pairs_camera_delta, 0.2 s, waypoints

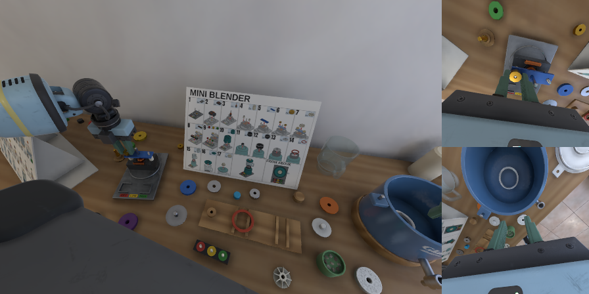R 440 143 328, 0 66 75, 61 59 -52, 38. L -322 11 588, -1 67 74, 100 6 -5, 24. Base. Head 22 48. Camera 554, 0 -67 -74

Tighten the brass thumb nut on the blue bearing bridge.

R: position x=+0 y=+0 z=+0 | L: position x=+1 y=+0 z=+0 rotation rx=+0.0 ry=+0.3 rz=+0.3 grip=+15 | base forward=+0 left=+0 turn_left=+0.0
